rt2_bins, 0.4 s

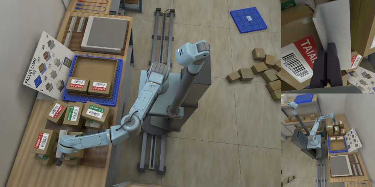R 570 503 193, 41 1 -91, 91 8 41, 2. Base. Camera 118 622 1391, 4 -39 -92, -99 -10 0

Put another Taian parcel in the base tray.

0 113 133 146 128 132 128 255 128 128 128
